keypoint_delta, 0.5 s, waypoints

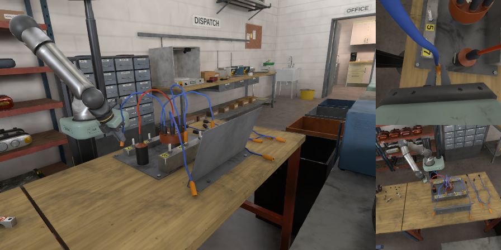R -311 325 914, 26 89 38, 85 -2 -52, 10. Base. Camera 444, -1 29 96, 100 5 0

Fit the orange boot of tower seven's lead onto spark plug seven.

R506514567535459545517460555 B500500500
